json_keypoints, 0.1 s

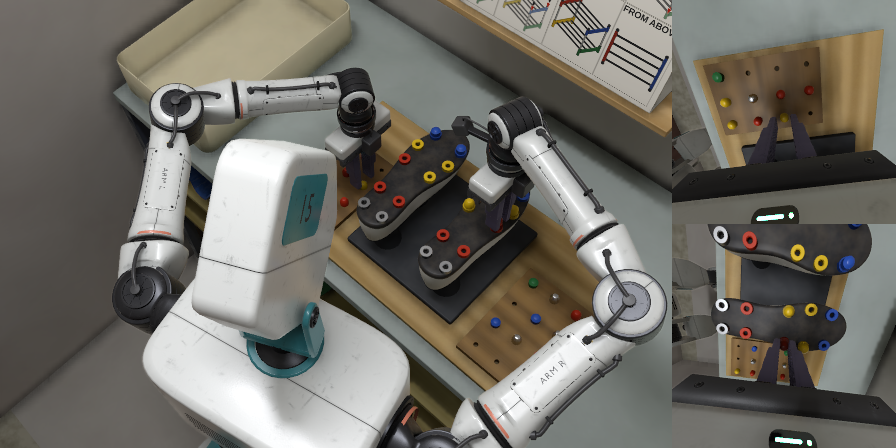R 495 -122 193, 0 0 -100, 97 -24 0, 15. L 534 177 61, 0 0 -100, 97 -23 0, 25. Base. Camera -190 -328 1344, 40 33 -85, 52 -85 -8
{"right": {"points": [495.0, -121.6, 312.5, 478.1, -117.3, 192.5, 512.3, -125.8, 192.6]}, "left": {"points": [534.2, 177.1, 181.2, 555.5, 172.1, 61.1, 512.0, 182.6, 61.3]}, "base": [0.0, 0.0, 0.000]}

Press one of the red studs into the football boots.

{"right": {"points": [495.0, -121.6, 307.0, 485.5, -119.1, 187.0, 504.9, -124.0, 187.0]}, "left": {"points": [534.2, 177.1, 173.1, 555.5, 172.1, 53.0, 512.0, 182.6, 53.2]}}
